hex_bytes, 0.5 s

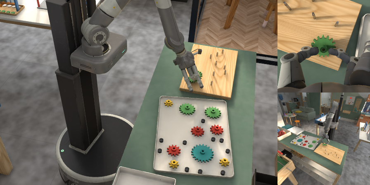R 317 1286 1559, 48 88 3, 1 2 -100, 28, tips 0 -27 158, 30 124 157, 0 24 160, -30 124 157. Base. Camera 1350, 0 67 74, 100 0 0

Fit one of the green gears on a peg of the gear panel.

80080386D800800800D1D800800800800800800800800800800800800800800800
